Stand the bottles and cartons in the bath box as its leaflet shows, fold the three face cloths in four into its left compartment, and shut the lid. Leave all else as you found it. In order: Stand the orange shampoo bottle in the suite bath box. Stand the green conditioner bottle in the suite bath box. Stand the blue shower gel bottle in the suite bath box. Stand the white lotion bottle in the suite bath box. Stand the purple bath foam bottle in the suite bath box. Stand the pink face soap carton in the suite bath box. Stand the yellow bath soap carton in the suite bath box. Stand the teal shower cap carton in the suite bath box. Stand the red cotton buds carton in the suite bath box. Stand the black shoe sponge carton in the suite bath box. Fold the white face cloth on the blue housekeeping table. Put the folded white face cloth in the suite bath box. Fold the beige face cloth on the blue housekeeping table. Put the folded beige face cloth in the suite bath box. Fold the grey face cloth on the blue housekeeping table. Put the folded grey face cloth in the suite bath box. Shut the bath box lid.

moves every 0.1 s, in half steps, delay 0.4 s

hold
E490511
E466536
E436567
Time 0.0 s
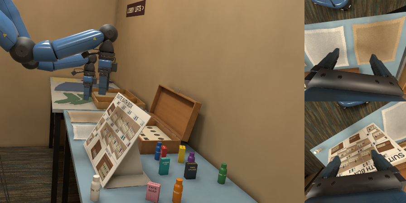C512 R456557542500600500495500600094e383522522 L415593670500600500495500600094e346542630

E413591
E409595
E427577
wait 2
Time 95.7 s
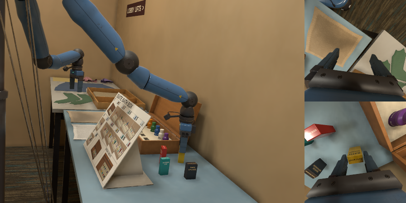C512 R547617562500600500507500600049e477524544 L385593718500600500434500575094e357542644

R500498500500500500497
hold
hold
hold
hold
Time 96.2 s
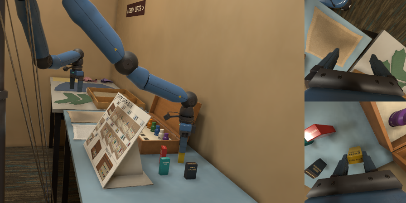C512 R547617561501600500507500600043e476524544 L385593718500600500434500575094e357542644

hold
R500484500
R500468500
R498452500
R498440500
R494434502
R486436508500498500500
R465448521500492502500
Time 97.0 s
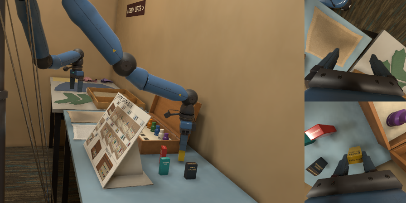C512 R547613561501600500507500600042e474527543 L385593718500600500434500575094e357542644

R447462535500486502500
R431472546500482500500
R423478554500480500500
R424488564500478500500
R432496572500478502500
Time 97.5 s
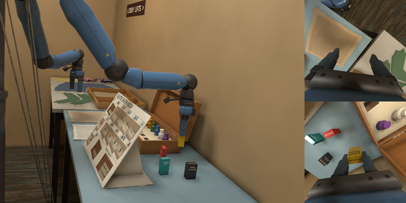C512 R543597564500600500504500600042e466533543 L385593718500600500434500575094e357542644

R440502582500480502500
R446506591500480500500
R446508591500482500500
R448508587502484502500
R450508585502486502500
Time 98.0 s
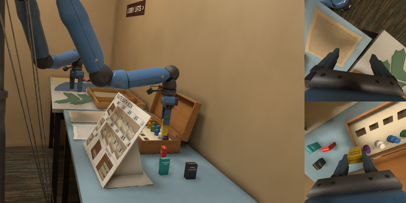C512 R526592577501600500487500599042e451540546 L385593718500600500434500575094e357542644

R452508583500490500500
R456510579
R460510577
R462514571
R466518563
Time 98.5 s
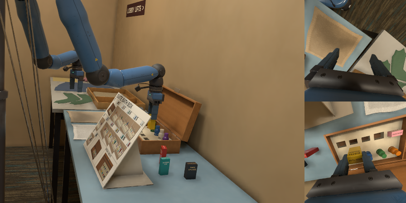C512 R509594604500600500469500595042e447540554 L385593718500600500434500575094e357542644

R477526541
R487532522
R496530506
R498522500
R500512500
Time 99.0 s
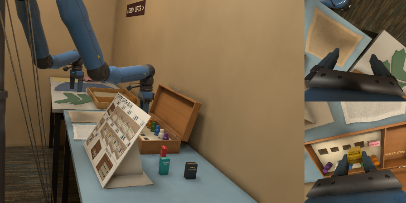C512 R499598623500600500467500595042e446537564 L385593718500600500434500575094e357542644

hold
R500498500
hold
hold
hold
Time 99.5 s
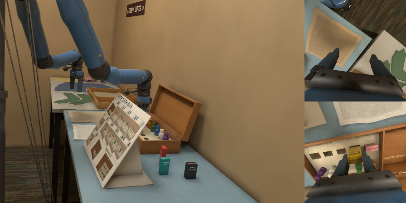C512 R496605627500600500467500595042e446536566 L385593718500600500434500575094e357542644

R500498498
hold
hold
hold
R500502498
R500506498
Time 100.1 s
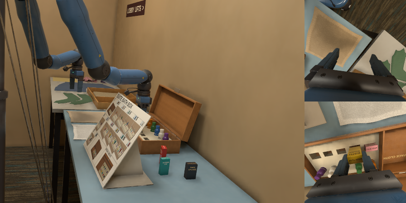C512 R496605627500600500467500595042e446536566 L385593718500600500434500575094e357542644

R498512498
R498514500
R498520500
R500524500
R500524500502500500500
R500522500
